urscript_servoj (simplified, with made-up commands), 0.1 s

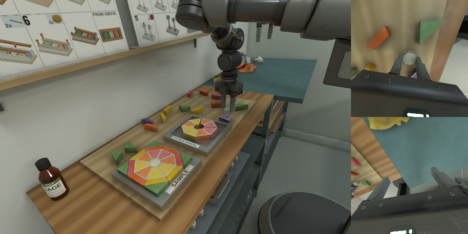R joints 127 27 -121 96 -75 31 154, 546 -252 274, 0 0 -100, 0 -100 0, 110. L joints 101 26 -122 118 -61 -3 -90, 443 198 43, 0 0 -100, -100 -3 0, 33. Torso joints 731. Base. Camera -9 827 420, 71 -52 -47, -63 -77 -10
right: servoj([2.2163, 0.4746, -2.1135, 1.6695, -1.3003, 0.5420, 2.6832])
right: rq_move(0)
left: servoj([1.7712, 0.4493, -2.1359, 2.0660, -1.0668, -0.0558, -1.5647])
left: rq_move(179)
set_torso([0.731])
set_base([0.000, 0.000, 0.0000])

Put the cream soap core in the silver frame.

right: servoj([2.2168, 0.4755, -2.1131, 1.6713, -1.3003, 0.5415, 2.6842])
left: servoj([1.8068, 0.4559, -2.1200, 2.0877, -1.0833, -0.0246, -1.5483])
left: rq_move(185)
set_base([0.000, 0.000, -0.0003])
